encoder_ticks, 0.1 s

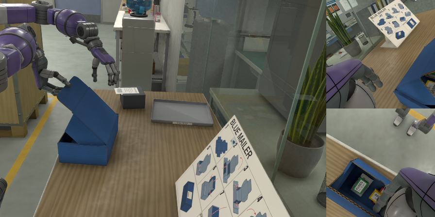R joints 104 20 -85 122 55 -101 -82, 465 0 224, 91 -2 -41, -41 1 -91, 12, tips 16 25 124, 21 51 124, 4 53 124, -13 50 122. L joints 112 60 -96 99 90 -41 9, 562 194 195, 0 -16 -99, -85 52 -9, 71, tips 15 -4 124, 21 -89 125, 4 -90 125, -13 -90 122. Torso joints 453. Base. Camera 778 -978 636, 3 90 -42, 100 0 8
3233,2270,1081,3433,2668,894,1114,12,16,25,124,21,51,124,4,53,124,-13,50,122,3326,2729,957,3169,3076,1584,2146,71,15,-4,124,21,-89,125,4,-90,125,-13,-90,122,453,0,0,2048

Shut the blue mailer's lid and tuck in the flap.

3232,2271,1080,3435,2665,895,1115,0,17,41,120,21,46,121,4,51,123,-13,50,122,3317,2650,983,3028,3207,1502,2233,71,15,-5,124,21,-90,125,4,-90,125,-13,-90,122,452,0,0,2048
